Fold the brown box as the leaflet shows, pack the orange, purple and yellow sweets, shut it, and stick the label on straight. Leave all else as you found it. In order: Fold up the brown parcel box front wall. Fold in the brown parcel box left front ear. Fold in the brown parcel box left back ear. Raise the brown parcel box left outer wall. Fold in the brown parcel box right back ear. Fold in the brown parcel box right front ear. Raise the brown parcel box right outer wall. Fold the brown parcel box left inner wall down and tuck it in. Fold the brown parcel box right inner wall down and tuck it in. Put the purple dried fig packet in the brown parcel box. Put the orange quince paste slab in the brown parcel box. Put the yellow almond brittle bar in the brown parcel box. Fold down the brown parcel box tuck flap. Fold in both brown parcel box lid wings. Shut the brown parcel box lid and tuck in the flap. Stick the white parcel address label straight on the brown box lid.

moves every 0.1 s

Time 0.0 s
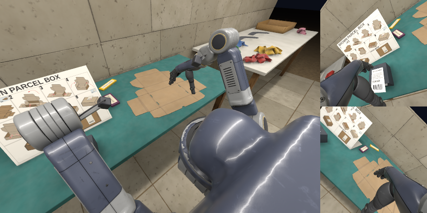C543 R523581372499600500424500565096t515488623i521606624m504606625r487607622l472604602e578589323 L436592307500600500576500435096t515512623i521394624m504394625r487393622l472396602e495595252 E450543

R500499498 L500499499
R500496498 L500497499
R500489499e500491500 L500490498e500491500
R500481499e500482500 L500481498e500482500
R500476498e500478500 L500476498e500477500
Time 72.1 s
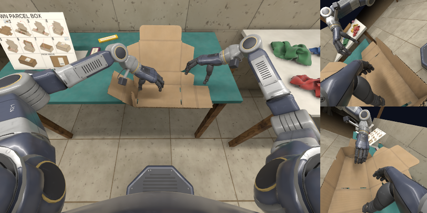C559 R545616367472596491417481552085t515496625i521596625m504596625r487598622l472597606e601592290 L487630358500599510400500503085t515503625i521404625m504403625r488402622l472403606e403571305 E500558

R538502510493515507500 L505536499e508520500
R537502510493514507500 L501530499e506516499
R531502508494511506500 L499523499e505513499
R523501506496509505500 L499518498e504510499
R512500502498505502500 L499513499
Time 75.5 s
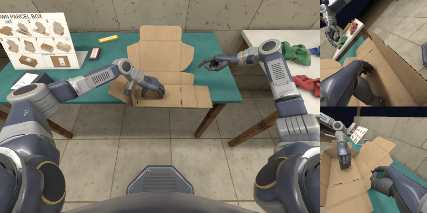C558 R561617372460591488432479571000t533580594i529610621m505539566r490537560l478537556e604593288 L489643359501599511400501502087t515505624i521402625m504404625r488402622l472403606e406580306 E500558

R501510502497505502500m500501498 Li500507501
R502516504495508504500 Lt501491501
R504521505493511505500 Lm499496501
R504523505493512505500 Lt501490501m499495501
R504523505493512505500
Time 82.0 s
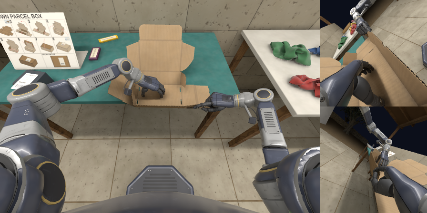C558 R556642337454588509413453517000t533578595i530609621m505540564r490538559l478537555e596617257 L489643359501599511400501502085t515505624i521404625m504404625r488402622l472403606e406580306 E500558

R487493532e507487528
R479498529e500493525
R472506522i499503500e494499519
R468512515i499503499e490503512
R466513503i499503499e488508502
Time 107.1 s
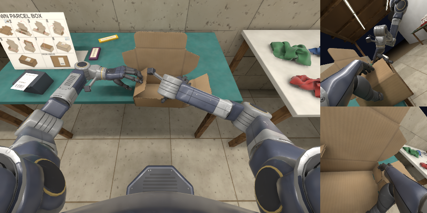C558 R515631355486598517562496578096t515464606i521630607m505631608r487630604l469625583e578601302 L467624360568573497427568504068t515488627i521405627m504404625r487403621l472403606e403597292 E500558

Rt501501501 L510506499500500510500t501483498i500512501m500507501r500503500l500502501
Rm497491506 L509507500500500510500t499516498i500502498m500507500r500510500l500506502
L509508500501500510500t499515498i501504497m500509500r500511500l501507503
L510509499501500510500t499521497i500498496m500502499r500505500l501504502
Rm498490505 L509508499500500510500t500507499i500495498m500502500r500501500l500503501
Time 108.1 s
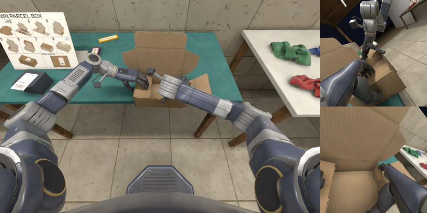C558 R514631355486598517562495578096t515464606i521630607m504631608r487630604l469625583e577601302 L472631360538592499408538505057t515488624i521416625m504415625r488418621l473418610e401591295 E500558

L502507500500500510500t500495500i500505500m500505500r500505500l499503499e499488506
L502506499501500509500t500495500i500505500e499491505
L501506500501500508500i500505500m500505500r500505500l500504500e500493504
L500507500500500507500t500495500i500505500m500504500r500504500l500503500
L500507500500500506500t500495500i500505500m500504500r500504500l500504500
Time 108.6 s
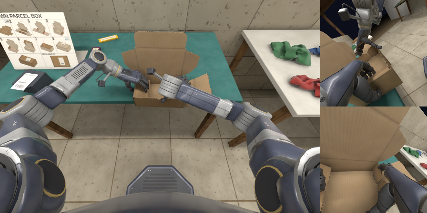C558 R514631355486598517562496579096t515464606i521630607m504631608r487630604l469625583e577601302 L472634360524597499403524505048t515483624i521420625m504420625r488423622l472421609e400586298 E500558

Rt500501500 L500505500500500505500t500495500m500504500r500501500l500504500
Lt500495499i500504500m500504500r500501500l500504500
Lt500495499i500504500r500501500l500503500
Lt500494499i500505499m500503500l500503500
Rt500501502m497490506 Lm500503500
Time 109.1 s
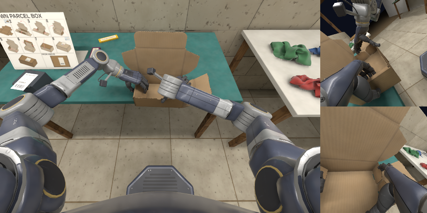C558 R515631355486598517562496579096t515463605i521630607m504630608r487630604l469625583e578601302 L471636360519598499402519505039t515480624i521425625m504425625r488426622l472427609e401585299 E500558

L501501499t500497500i500503500m500502500
L501503499501500503500t500499500i500500501m500499500l500499500
L500506499501500506500t500498500i500501500m500501500r500504500l500500501
L500507500500500508500t501493499i500503499m500502499
L500506500500500508500t501488498i500507498m500504499l500501500
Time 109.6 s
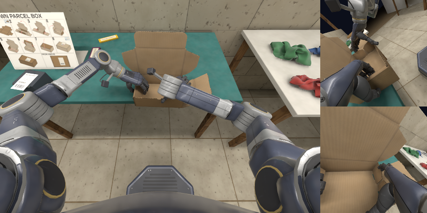C558 R514631355486598517562495579096t515464607i521630607m504631608r487630604l469625583e577601302 L471638360512599500401512505037t515478624i521426625m504426625r488428622l472428610e401583300 E500558

Rt501501500 L500505500500500508500t501481495i500510498m500505498r500503500
L501505500500500508500t502477493i499512498m500506499r500504499
L502505499501500508500t502477493i499511498m500505499e503489507
L503505499501500507500r500503499
Rm497490505 L503504499t502478493i500509498m500506499r500502500l500504500
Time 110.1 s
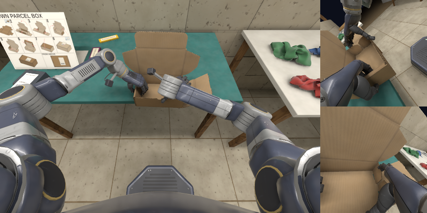C558 R515631355486598517562495579096t515464606i521630607m504631608r487630604l469625583e578601302 L469640361497600501400497504014t515464621i520437623m504433623r488433621l472429609e402578303 E500558

L503502499i500510498m500506500r500502500l500505500
L502502499i500509498m500506499l500506500
L501501499t502485494i500510497m500505499r500502500l500505500
Rt501501500 Lt502484494i499511496m500505499l500505500
L500502499499500499500r500502500
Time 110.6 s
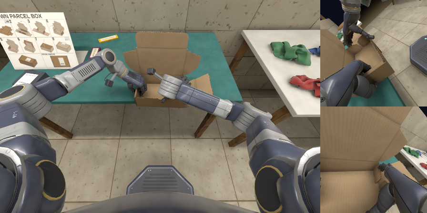C558 R515631355486598517562495579096t515464606i521630607m503630608r487630604l469625583e578601302 L468641361496600501400496504004t516459621i521440623m504439623r488436621l472436609e402578303 E500558

L499501499t502483494i499512496m500505499r500502500
Rt501501501 L498501499500500498500t502483493i500513496m501506498l501502500
L497501499r500502500
Rt501500501m498491505 L497501499500500499500t502483493i500516495m501508497l500502500
Rt501500500 L496500499500500499500m500509497r500502500
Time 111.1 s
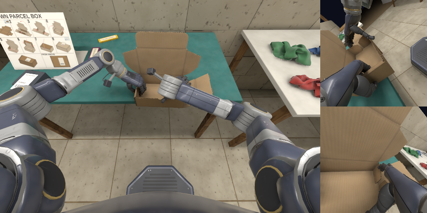C558 R514631355486598517562495578096t515463605i521630607m503630608r487630604l469625583e577601302 L468640361499600501400499504004t515458621i521439624m505439624r488438621l472439609e401579301 E500558

Rm499491505 L495500499500500499500
L496499500i499517493m500510496r500503499l501503499
Rm500498502 L498498500t502482492
Rm501503499
Rt499501501m502505497
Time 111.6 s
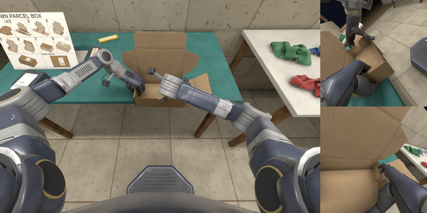C558 R514632355484598515562498578096t517463605i522630607m502623613r487631604l469625583e577601301 L467640360500600500400500505004t516459622i521440625m504440624r487439621l473440609e400580301 E500558

Rt498501501m502505497
Rm502505497
Ri499498501m501504498 Lt501481492i499516494m500510496l500501500
Rt497501500
Rm500501499
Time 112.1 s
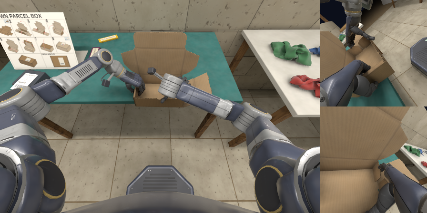C558 R514632355484598515562498578096t516463605i521631606m504631608r487631604l469625583e577601301 L467640360500600500400500505003t515459622i521440625m503440625r487440620l472441609e400580301 E500558

hold
Ri499497502 L499498499499500499500t501487495i500510496m501506497r500501500
L499498498495500499500t500497499i500503499m500502499r500501500l500501500
Rt497501501 L500497496491501499500t500501500i500499500m500499500r500499500l500499500
L500496493487502499500
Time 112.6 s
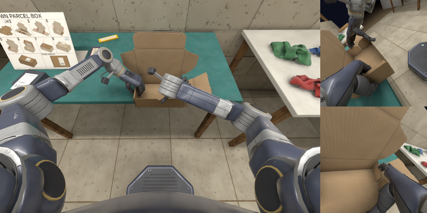C558 R514632355484598514562498578096t515463605i521631606m504631608r487631604l469625583e577601301 L467640359501600493400501506006t515460622i521439625m503439625r487440621l472441609e402580302 E500558

Ri500497502 L501495491484502499500i500501500
L501496491483502500500m500501500r500501500
Rt500501500i500497502 L501496491483502500500t500498499r500502500
L501496491484502499500e521497514
L501497491485502499500i500503499m500501499
